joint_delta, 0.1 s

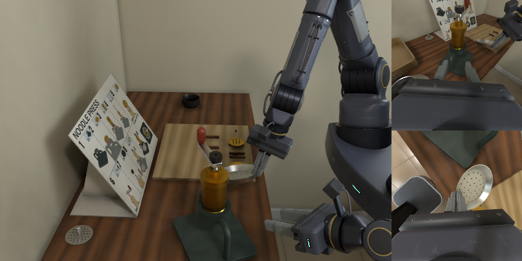R joints -39 42 -16 120 -45 17 12, 414 -49 115, 27 4 -96, 80 -57 20, 3. L joints 50 30 18 120 68 45 25, 452 228 193, 55 -73 -41, -81 -58 -6, 42. Torso joints 589. Base. Camera 689 776 731, -11 -86 -50, -99 12 0

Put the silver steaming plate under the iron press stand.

R397576492465487518590497 L500501500500500500499500 B500500500
